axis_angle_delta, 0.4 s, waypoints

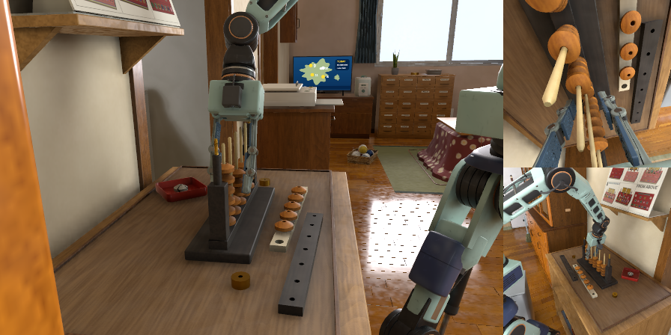R 493 -283 110, 27 28 -92, -74 68 -1, 44. Base. Camera 846 346 339, -51 -81 -27, -84 54 -2

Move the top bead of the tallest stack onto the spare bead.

position: 0.2 0.2 5.2; rotation: -0.74 0.64 0.19 2.2
base: 0.0 0.0 0.0
